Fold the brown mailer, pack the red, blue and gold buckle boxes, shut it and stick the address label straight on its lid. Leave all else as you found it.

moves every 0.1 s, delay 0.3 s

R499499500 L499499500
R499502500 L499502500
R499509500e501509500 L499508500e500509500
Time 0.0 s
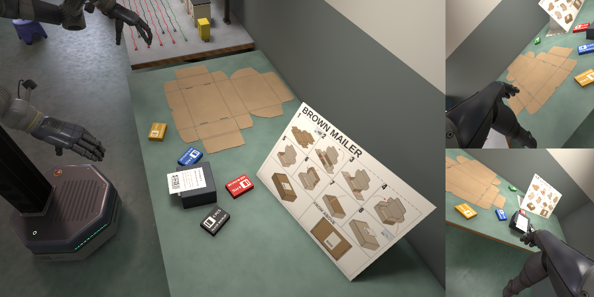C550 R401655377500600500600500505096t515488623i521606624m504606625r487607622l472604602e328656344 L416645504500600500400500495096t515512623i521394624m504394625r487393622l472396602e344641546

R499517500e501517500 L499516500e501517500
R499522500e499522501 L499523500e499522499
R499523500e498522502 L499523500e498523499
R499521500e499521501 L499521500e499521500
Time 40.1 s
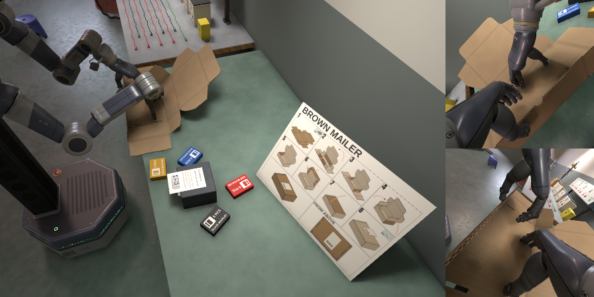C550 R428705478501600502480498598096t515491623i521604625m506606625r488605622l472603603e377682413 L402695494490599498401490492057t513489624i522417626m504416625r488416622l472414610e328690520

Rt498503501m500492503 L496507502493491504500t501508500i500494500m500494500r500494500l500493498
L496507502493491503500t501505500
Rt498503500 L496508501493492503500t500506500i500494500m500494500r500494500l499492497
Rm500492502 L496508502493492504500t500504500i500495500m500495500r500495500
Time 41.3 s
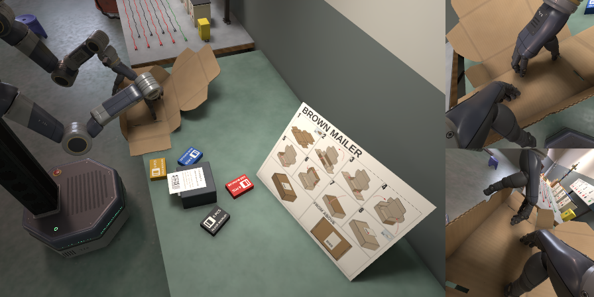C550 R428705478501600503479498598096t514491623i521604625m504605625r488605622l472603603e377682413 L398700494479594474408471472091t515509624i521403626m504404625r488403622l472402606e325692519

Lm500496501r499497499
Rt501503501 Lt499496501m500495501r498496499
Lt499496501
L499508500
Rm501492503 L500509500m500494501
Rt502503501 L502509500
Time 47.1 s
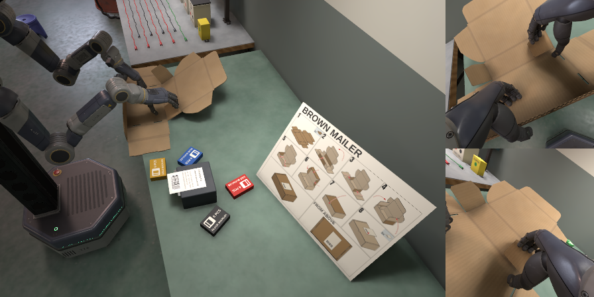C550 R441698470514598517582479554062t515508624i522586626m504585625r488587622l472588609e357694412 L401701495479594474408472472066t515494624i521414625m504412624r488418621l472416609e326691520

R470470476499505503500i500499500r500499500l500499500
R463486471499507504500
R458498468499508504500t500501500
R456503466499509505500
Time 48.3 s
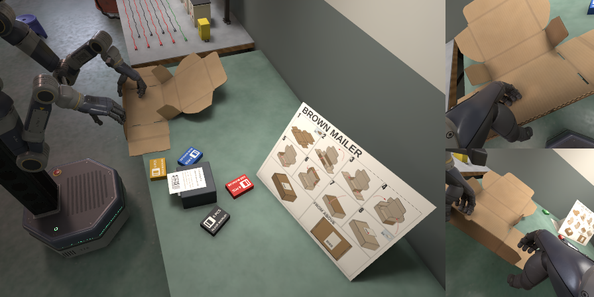C550 R396685434505599511596492527061t515509624i521585626m504585625r488586622l472587609e326699408 L401701495479594474408472472066t515494624i521414625m504412624r488418621l472416609e326691520

R531508510504499502500
R534501518505497503500
R528500525504494503500m500501500
R517499532501490503500
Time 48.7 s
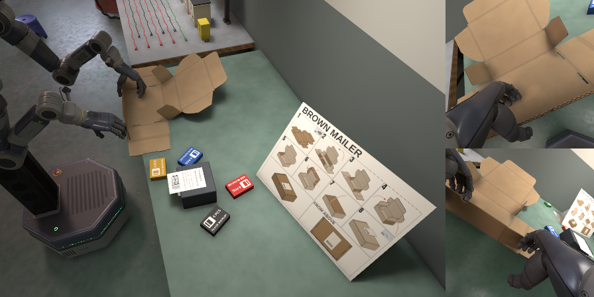C550 R402696434503599514596493527060t515509624i521585626m504584625r488586622l472587609e319698409 L401701495479594474408472472066t515494624i521414625m504412624r488418621l472416609e326691520

R507498537499488502500
R494498538495488501500i501502500
R482498535492488499500
R472498527490489496500
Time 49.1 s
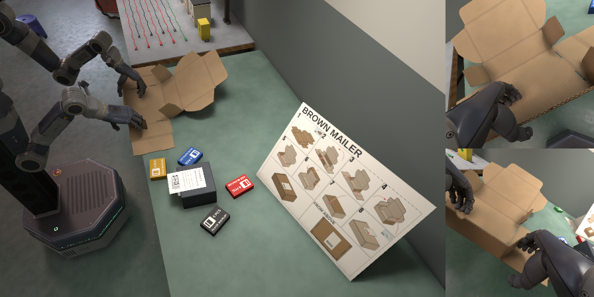C550 R410696447496599516592497539060t515509624i520583626m504584625r488586622l472587609e336698408 L401701495479594474408472472065t515494624i521414625m504413623r488418621l472416609e326691520

R470498518490491494500
R481498508494495496500
hold
hold
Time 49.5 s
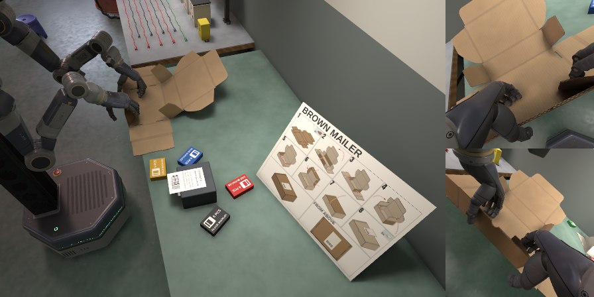C550 R400695459499600501585500553061t515509624i521586626m504584625r488586622l472587609e337698409 L401701495479594474408472472066t515494624i521414625m504413624r488418621l472416609e326691520

R503488499i501498499
R506476498
R508471497
R507474495501499500500t500501500i500498500r500496500l500497500
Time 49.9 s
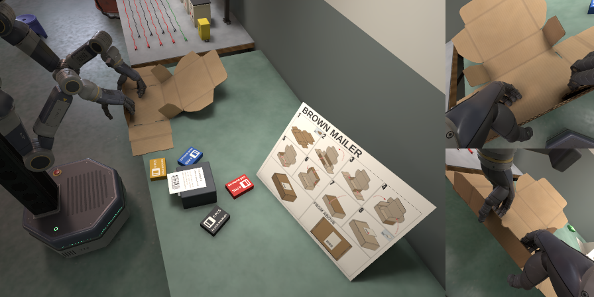C550 R399693459500600500584500554061t515509624i521586625m504584625r488586622l472587609e339698409 L400701495479594474408471472066t515494624i521414625m504413624r488418621l472416609e326691520

R505484486504495496500t500506500i499496501m500498500r500498500l500499500
R504495476508491491500t500511500i499494501m500497500r500498500l500498500
R503500471510489489500t500504500i499497501m500499500
R503500471510489489500t500499500r500498500l500498500
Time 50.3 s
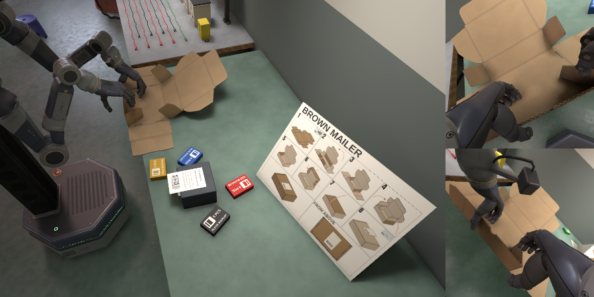C550 R403683456503600503582496557058t515510624i522583625m504584625r488583622l472585609e349696410 L401701495479594474408471472065t515494624i521414625m504414623r488418621l472416609e326691520

R503500472510490489500t500496500i500501500m500499500
R504501472510490490500t500498500m500497500r500498500l500499500
R504504472509489490500l500499500
R504507472510488490500m499500500r500498500l500498500
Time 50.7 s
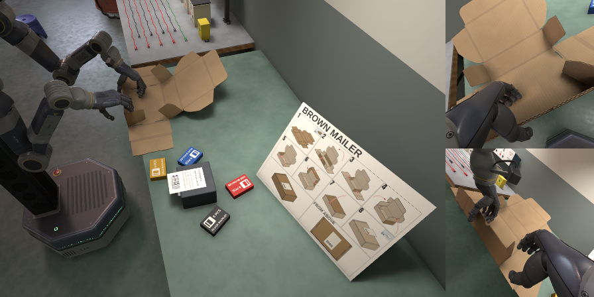C550 R405683444518596520569473567053t515514624i521580626m504583625r488582622l472584609e331699408 L401701495479594474408471472066t515494624i521414625m504413623r488418621l472416609e326691520

R504511472511487492500t500505500i500497500m500499500l500499500
R504514473511487493500t500502500i500498500m500498500l500499500
R504516474511487493500t500508499i500496499m500497499
R505517474511487494500t500499500i500499500m500498500r500498500l500498500
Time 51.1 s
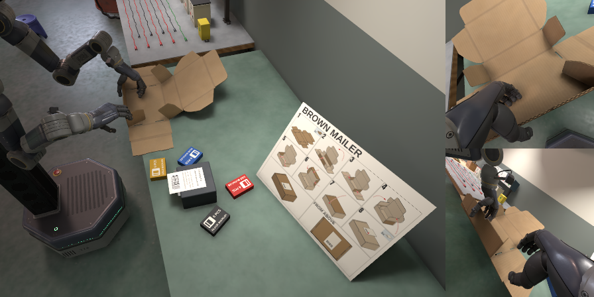C550 R407685432526589539551454572051t515514624i521580626m504581625r488580622l472582609e327699411 L400701495479594474408471472066t515494624i521414625m504413624r488418621l472416609e326691520

R505517473511487494500t500499500
R505516475510488494500l500499500
R503509485506493496500
R500502496
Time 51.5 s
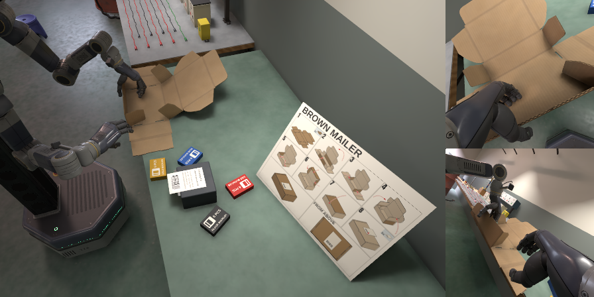C550 R410692420525577559531436571046t515517624i521578626m504578625r488578622l472580609e334699408 L401701495479594474408471472066t515494624i521414625m504413623r488418621l472416609e326691520

hold
hold
hold
hold
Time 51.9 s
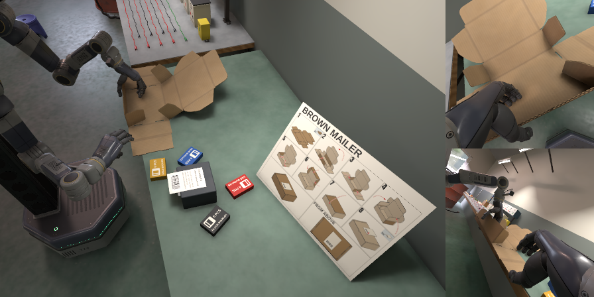C550 R410695417524573564525431569047t515516624i521578626m504578625r488578622l472580609e337698407 L401701495479594474408471472066t515494624i521414625m504413624r488418621l472416609e326691520

hold
hold
R499499501
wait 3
R502511501 L497506498
R505522502500499500500 L497508498
R507525503
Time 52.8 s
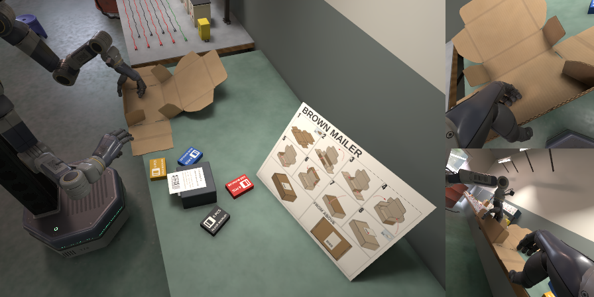C550 R410695417523573564525432569047t515516624i521578626m504578625r488578622l472580609e337698407 L401701495479594474408471472066t515494624i521414625m504413623r488418621l472416609e326691520

R508523503
R509514506
R511504510
R512499512
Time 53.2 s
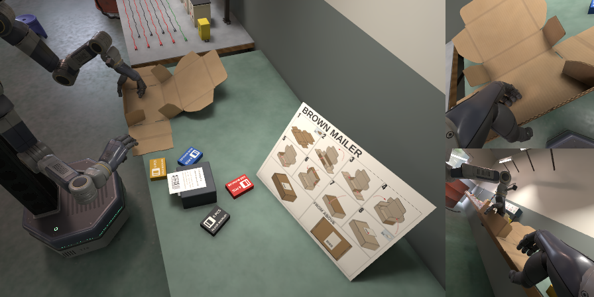C550 R413705418523573565524432569047t515516624i521578626m504578625r488578622l472580609e337698407 L401702495479594474408472471066t515495624i521414625m504414623r488419621l472416609e326691520

R513499512
R513500512
R511498511
R507489507
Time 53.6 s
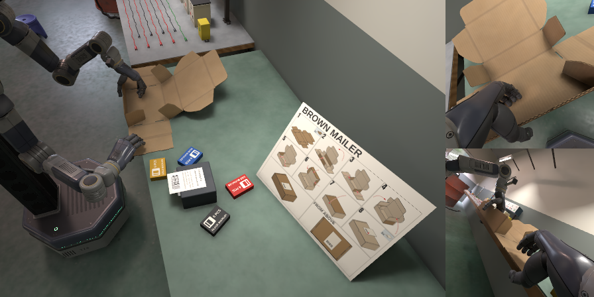C550 R419706423523573564524432569047t515516624i521578626m504578625r488578622l472580609e339698406 L401702495479594474408472472066t515495624i521414625m504414623r488419621l472416609e326691520

R502479503
R499471504499498500500
R499468508498497501500e509498493
R500468513496496501500
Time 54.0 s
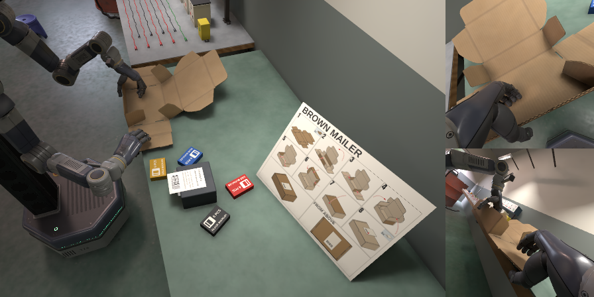C550 R422701426523573564524432569047t515516624i521578626m504578625r488578622l472580609e341698406 L401702495479594474408472471066t515495624i521414625m504414623r488419621l472416609e326691520

R501470517495494501500
R502472522496492501500t499501500
R501474525496491501500
R500477527495491501500
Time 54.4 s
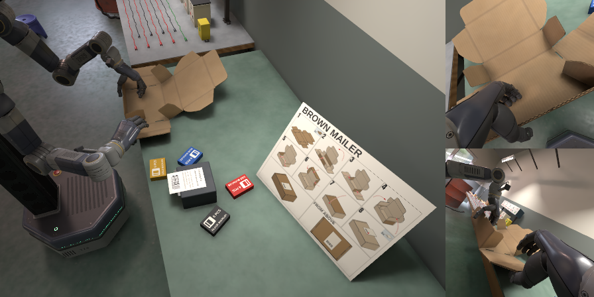C550 R422688431517577561520436574048t515515624i521578626m504578625r488578622l472580609e347696403 L401702495479594474408472471066t515495624i521414625m504414623r488419621l472416609e326691520

R500480529495490501500t500503500
R499484532496490500500
R498488533496491500500
R497490534497491500500t500503500
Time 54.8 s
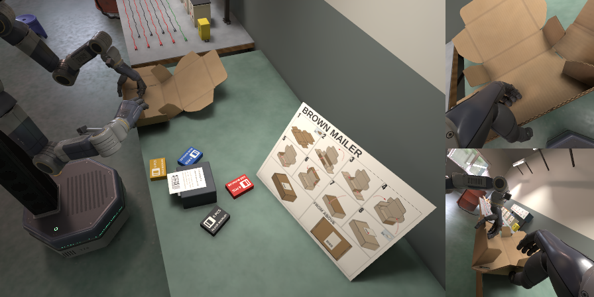C550 R422678442507582557510442581049t515514624i521578626m504578625r488578622l472580609e357693402 L401702495479594474408472471066t515495624i521414625m504414623r488419621l472416609e326691520

R497491531498491500500t500503500
R498494519498495500500
R500499504t500503500i500499500r500497500l500497500
R503505485501503500500t500502500m500499500r500499500l500499500
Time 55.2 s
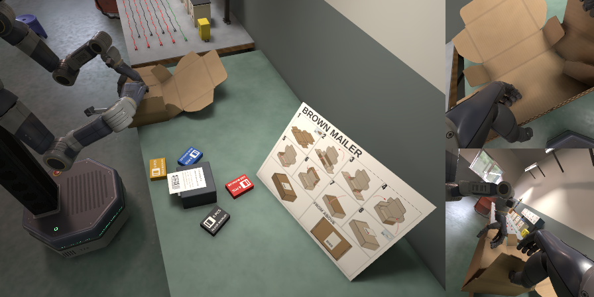C550 R421673457499585553498447585047t515516625i521578626m504578625r488578622l472580609e365690404 L401702495479594474408472471066t515495624i521414625m504414623r488419621l472416609e326691520

R507509470502506500500r500498500l500498500
R509511464502507500500i500499500m500499500r499500500l500501500
R509510463501506500500t500501500i500499500r499498500l500498500
R508506463500505500500i500499500m500499500r499500500l501500500
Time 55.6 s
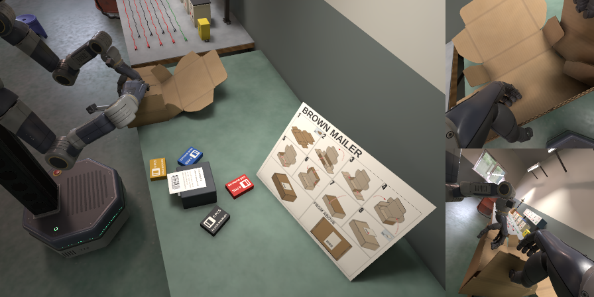C550 R423675451501584554501446584045t515517625i521577626m504577625r488576622l472578609e364690403 L401702495479594474408472472066t515495624i521414625m504414623r488419621l472416609e326691520

R507503462499505500500t500502500i500499500l500499500
R506501462498505500500t500501500m500499500e503496485
R507500462498505500500m500499500r501500500e502495478
R507505461499506500500e497496475
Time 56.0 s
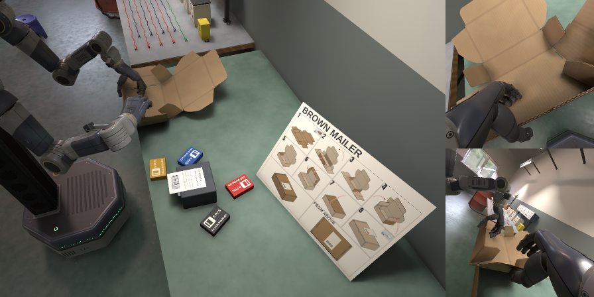C550 R427678435505584554508446584043t515518625i521576626m504576625r487576622l473578609e363690399 L401702495479594474408472472066t515495624i521414625m504414623r488419621l472416609e326691520

R507512464500508500500e493499482
R504525481e489504495
R499534500t500499500m500501500r500501500l500501500
R496518516500498500500
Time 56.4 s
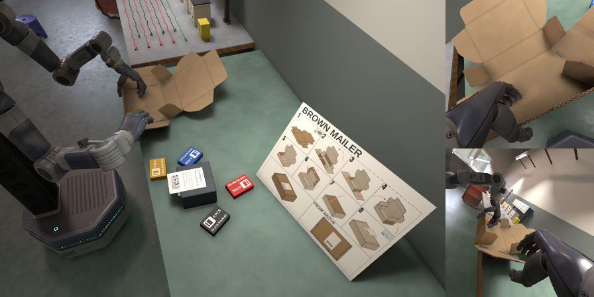C550 R430681417511584552517446583042t515518625i521576626m504575625r488576622l472577609e362689390 L401702495479594474408472471066t515495624i521414625m504414623r488419621l472416609e326691520

R495495525500495500500t500498500i500501500m500502500r500502500l500502500
R494485529500494500500m500501500
R494485530501493500500t500497500i501504500m500503500r500503500l500503500
R495486530501490499500
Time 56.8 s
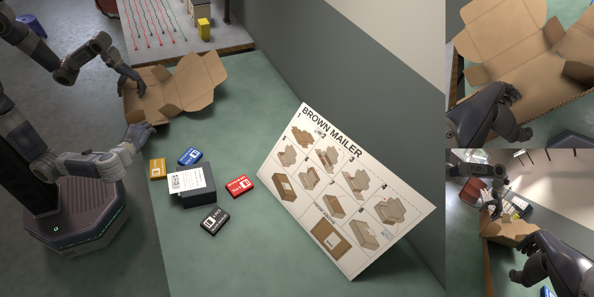C550 R429688422509584553515446583043t515517625i521575626m504576625r488577622l472578609e359691392 L401702495479594474408472471066t515495624i521414625m504414623r488419621l472416609e326691520

R497487530501488499500t500497500i500503500m500504500r500503500l500503500
R499489531502486500500t500497500i500503500m500504500r500503500l500503500
R500492532502486499500t500497500i500503500m500505500r500503500l500503500
R499496532502487498500t500496500i500504500m500506500r500503500l500503500
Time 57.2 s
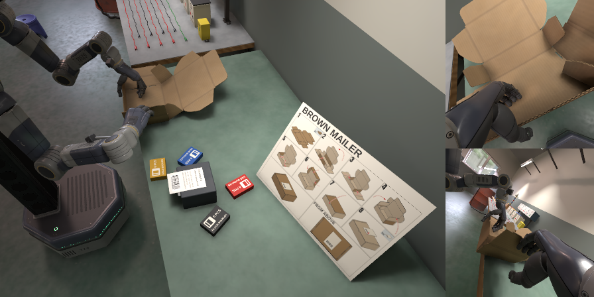C550 R427682435502584555502445584049t515515625i521579626m504579625r488580622l472582609e364689394 L401702495479594474408472471066t515495624i521414625m504414623r488419621l472416609e326691520

R499500532502490497500m500506500r500503500l501503500
R500506531500494495500t500496500i500504500m500507500r500504500l501504500
R500513530499497494500m500502500
R500520526502498496500i500505500m500499500l500501500
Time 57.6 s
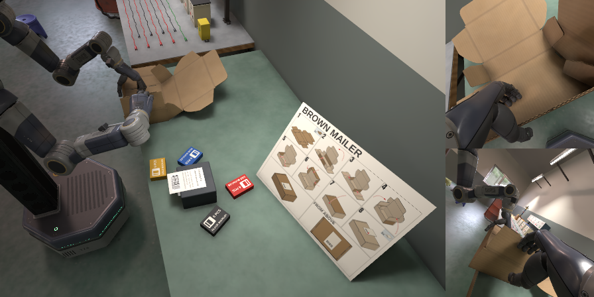C550 R427680449493582557485443581058t514511625i521582626m504585625r488584622l472586609e370686397 L401702495479594474408472471066t515495624i521414625m504414623r488419621l472416609e326691520

R500523521505499498500i499505500
R499515512i499504500
R499505504
R499501501500500500500
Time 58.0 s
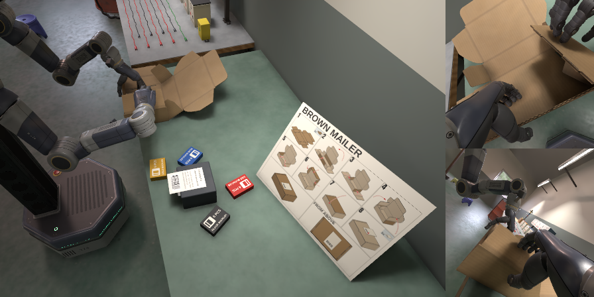C550 R427687461495581559478442578063t514508625i521586626m504587625r488586622l473588609e369687401 L401702495479594474408472471066t515495624i521414625m504414623r488419621l472416609e326691520

Ri500500499
L497505498i500499500m500499502
L497493498t500502501i500495501m500495502r500494501l500496499
Ri500499501 L496479499499502502500t500501500i500497500m500497502r500493500l500494500
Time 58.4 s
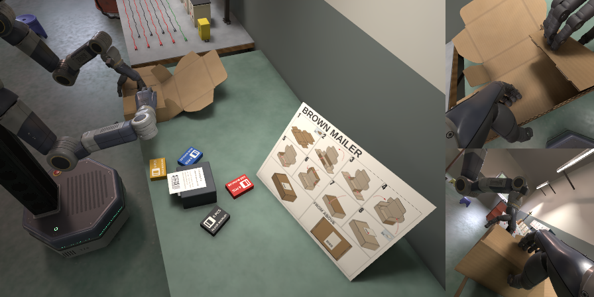C550 R427688462496580560478440577064t514508625i520588625m504586625r488586622l473588609e368688401 L401702495479594474408472471066t515495624i521414625m504414623r488419621l472416609e326691520

Ri500498501 L497473503500508499500t500510500i500489500m500489501r500485500l500487497
Rm500499501 L496476506501514497500t500506500i500495499m500495500r500491500l501495499
L495480508502517495500i500496500m500496500r500494500l500495498
Ri501498500 L495480508502517495500t500497500i500502500m500504500r500502500l500501500
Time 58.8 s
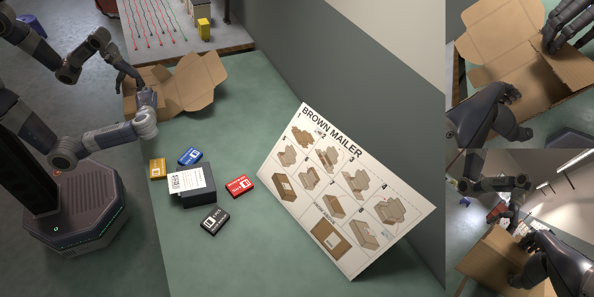C550 R427689462495580560478440577064t514508625i520587625m504587625r488586622l473588609e368688401 L400695495477594475407471477074t515498625i521409626m504408626r488410622l472408608e330689521

R499500500m500499500 L497481508502517495500i500501500m500501500
Ri501498500 L499483509502517495500t500491501i500504500m500502500r500505500l500503501
L501486510501517495500t500497500m500504500
L504488511500517495500t500497500i500503500m500505500r500504500l500503501
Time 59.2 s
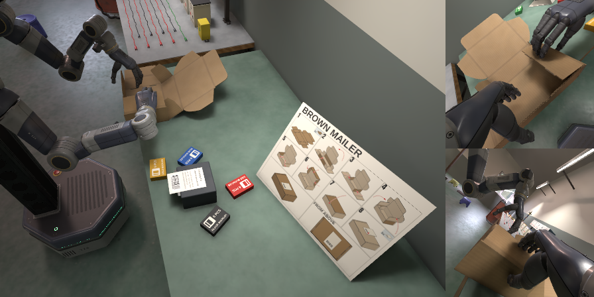C550 R427688462496580560478441577063t514508625i521586626m504586626r488586622l473588609e368688401 L398686499479596484402479501078t515500625i521406626m504406626r488406622l472406607e333687524

L508491511499518496500i500503500l500502501
L512493513498517496500t500498500i500502500m500501500r500503500l500503501
L514495513497517496500t500490500i500505500m500502500
L514497514497517496500t500498500i500503500m500505500r500504500l500504501
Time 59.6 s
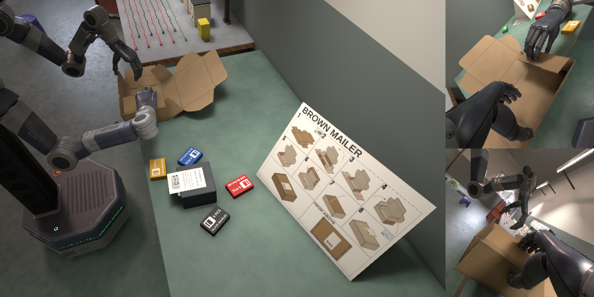C550 R427688462496580560478441577063t514508625i521586625m504586626r488586622l473588609e368688401 L401681504482598490405486527070t515495625i521410626m504411626r488411622l472409608e335684529

Ri500497500 L515497514497517495500t500498500i500503500l500502500
Rm500498500 L515497514497517495500t500498500i500502500m500502500r500504500l500503500
Rm500498499 L516497514498517496500t501489499i500506500m500502499
L516497514498517496500t500498500i500504500m500504500r500503500l500503500
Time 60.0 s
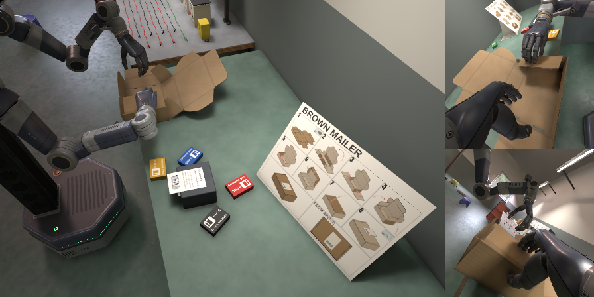C550 R427688462496580560478441577063t514508625i521586625m504586626r488586622l473588609e368688401 L408679510486598490415493552061t515491625i521414626m504415626r488415622l472413609e339680533

L515497513497517495500t500500499i500501500m500502500
L515497513497517495500t500495499i500504499m500505500r500503500l500503500
Rm500501501 L515496514498517496500t500499500i500503500m500503500l500502500
L515496514498518496500t500495500i500503500r500504500l500504500
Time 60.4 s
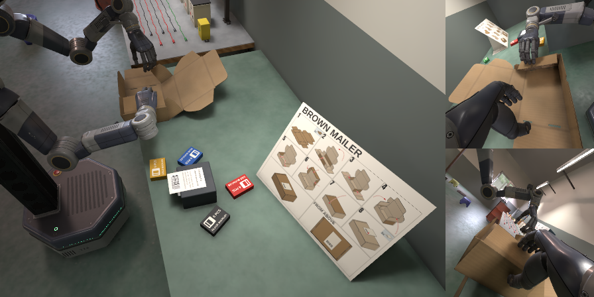C550 R427688462495580560478441577062t514508625i521586625m504584625r488586622l473588609e368688401 L415678516490599489431501573053t515486625i521418626m504418625r488418622l472416609e344673537

L515497513497518495500t500501500i500502500m500502500
Rm500501500 L515497513497517495500t500495500i500503500r500504500l500504500
Ri499497500 L515497514498517495500t500499500i500503500m500503500l500502500
L515500513498516496500t500496500m500501500r500505500l500504500
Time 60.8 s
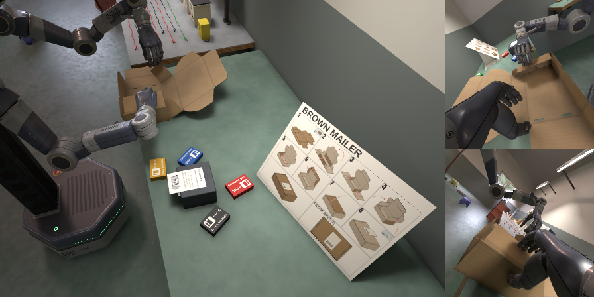C550 R427689462496580560478441577063t514508625i521586625m504585625r488586622l473588609e368688401 L423676522493599487454508588046t515482624i521422625m504421625r488422622l472420609e351662540

L511512508499513497500t500489498i500506499m500504499
L506524503499509497500t500497500i500505500m500505500r500504500l500504500
L501525500
L499519498500501499500t500502501i500503500m500504500r500503500l500503500
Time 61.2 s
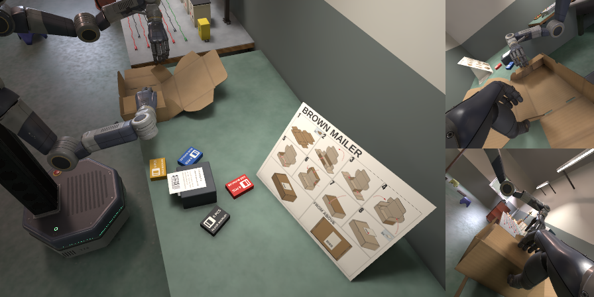C550 R427689462495580560478441577063t514508625i521586625m504586625r488586622l473588609e368688401 L430678527495599485477513596037t515477624i521426625m504424625r488427622l472424609e359647541

L498517498t500499500i500501500m500500499
L498515497t501490498i500505499m500502499
L498509498t500497500i500501500m500501501
Ri501497500 Lt500491498i500505499m500503500
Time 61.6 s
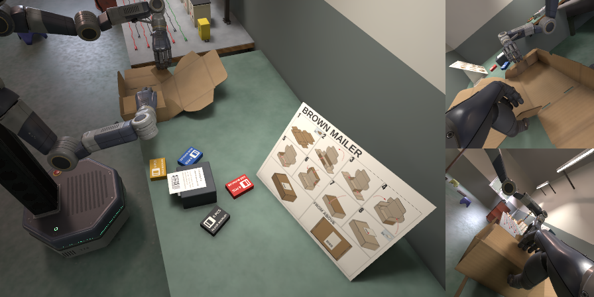C550 R427688462495580560478441577063t514508625i520585625m504586625r488586622l473588609e368688401 L430688527496599485481514597031t515476624i521430625m504429625r488430622l472428609e359648539

Lt499502501i500499501m500499501
Lt499500501i500502501m500503500r500505500l500504500
Lt500501501i500503500m500504500r500506500l500505500
Lt500497501i500506500m500505500r500506500l500505500
Ri500498500 Li500506500m500505500r500506500l500505500
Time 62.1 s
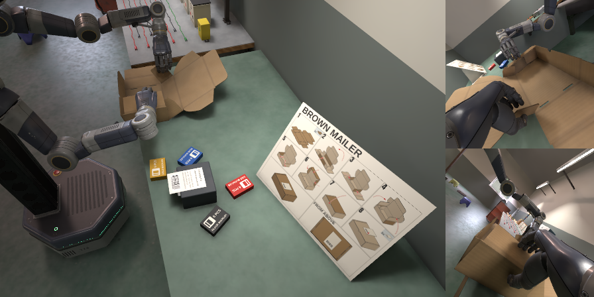C550 R427688462496580560478441577063t514508625i521585625m504586625r488586622l473588609e368688401 L430690527496599485481514597023t515469623i521433625m504430625r488431622l472428609e359649539

Lt500496500m500504500r500506500l500505500
Lt500495500i500506500m500505500r500506500l501505500
Lt500495500i500506500m500505500r500506500l501505500
Lt500495500i500506500m500505500r500506500l500505500
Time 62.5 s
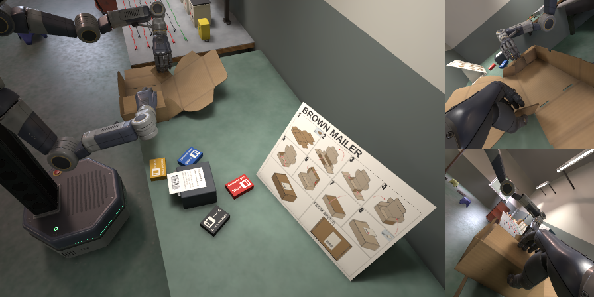C550 R427688462496580560478441577063t514508625i521586625m504586625r488586622l473588609e368688401 L430690527496599485481514597015t515468625i521439626m504436625r488439622l472435609e359649539

Lt500495500i500506500m500505500r500506499l500505500
Lt500499500m500505500r500501499l500505500
Lm500505500l500505500
Lm500505500
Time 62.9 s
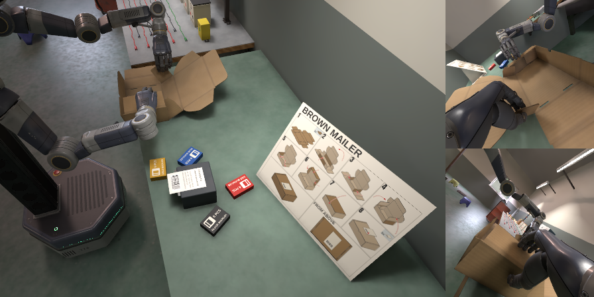C550 R427689462495580560478441577063t514508625i521586625m504586625r488586622l473588609e368688401 L430690527496599485481514597004t515463625i521446626m504442625r488445623l472441609e359649539

Lt501487496i500507498m500501499r500502499l500506500
Lt502478492i499511496m500502498
L498499499501500499500t503472489i499514495m500504497r500503499
L495499497503499496500t503475490m500505497
